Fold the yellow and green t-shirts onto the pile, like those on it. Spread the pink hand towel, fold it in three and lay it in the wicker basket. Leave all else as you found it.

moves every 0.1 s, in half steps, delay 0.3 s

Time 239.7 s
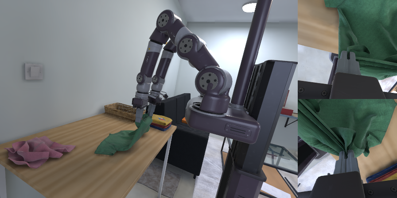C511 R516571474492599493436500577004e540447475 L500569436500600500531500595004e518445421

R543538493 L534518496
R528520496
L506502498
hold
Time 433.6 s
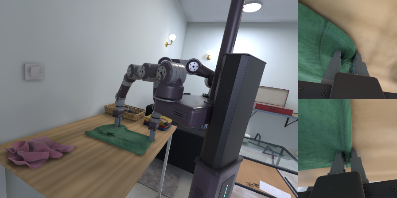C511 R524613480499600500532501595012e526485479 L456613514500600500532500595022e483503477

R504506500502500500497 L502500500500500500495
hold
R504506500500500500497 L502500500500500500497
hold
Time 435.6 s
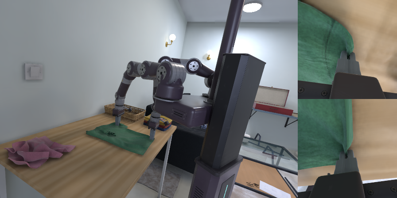C511 R523609480500600502532498595003e526481476 L455608513501600506532494595004e480493475

R494482470508500499500 L487470457514500495500
R492484467508500497500 L487478453514500495500
R492490465506500496500 L486484451514500495500
R492496465504500496500 L484492451514500495500
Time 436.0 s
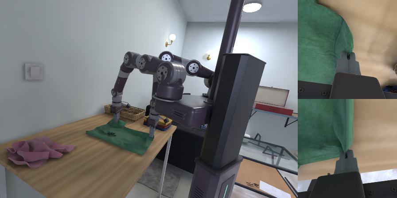C511 R522604475502600506532493594003e526476469 L453600506505598517531482593004e475483468

R490500465504500496500 L485500453514500495500
R490504467506500496500 L487506455514500495500
R494510468506500496500 L487512457514500495500
R496514472506500496500 L489520461516502495500
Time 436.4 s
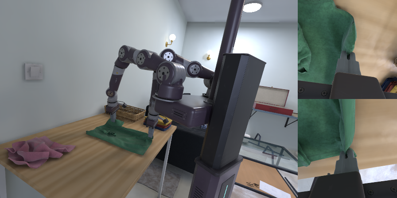C511 R520602468503599511532489594003e526476460 L450597496509596527530471591004e468479460

R496518476504500498500 L490526467516502495500
R497522482504500498500 L492530473516500495500
R499524488506500498500 L497532482514500495500
R501522492506500498500 L499532488514500495500
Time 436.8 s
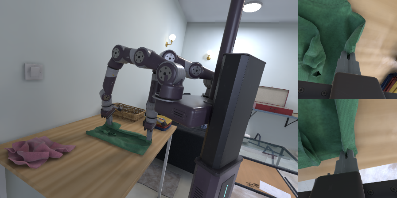C511 R517605461505599516531483594003e526480453 L447601488513592538529460587004e462484451

R500514494 L500520494
hold
hold
hold
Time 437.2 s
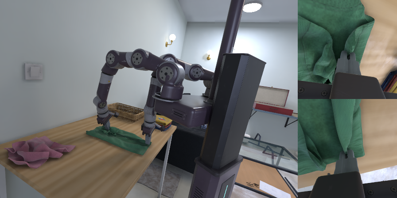C511 R517610459507598519531480593003e526485450 L446608484516587547528450582004e458492446

hold
R502500498 L497498486
R500500498 L494500473
L495500480
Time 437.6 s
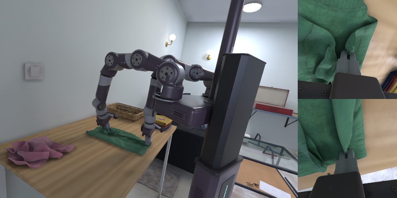C511 R517610459507598519531480593003e526485450 L446608484516587547528450582004e458492446

R502500498
L502498500
hold
hold
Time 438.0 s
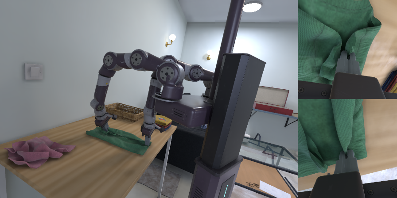C511 R516610458507598519531480593003e526485449 L444608480516587547528450582004e457492444

hold
R504498500
hold
hold
hold
